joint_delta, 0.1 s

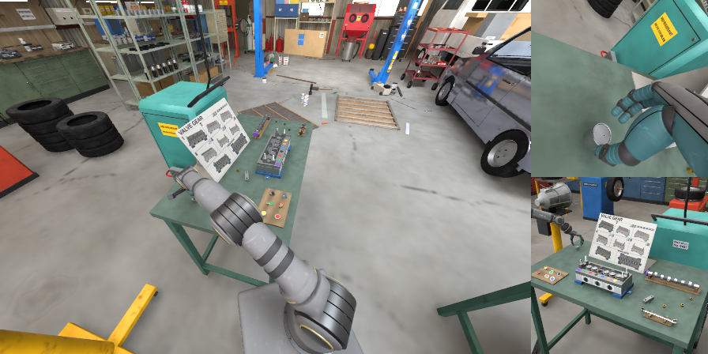R joints -43 52 -17 65 2 30 20, 592 324 48, -1 0 -100, 97 25 -1, 40, tips 13 13 104, 20 65 105, 5 66 105. Torso joints 537. Base. Camera 19 140 653, 69 -18 -70, -24 -97 0

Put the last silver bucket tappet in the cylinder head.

R500520501507501474505494t500504500i500497500m500496500 B500500500
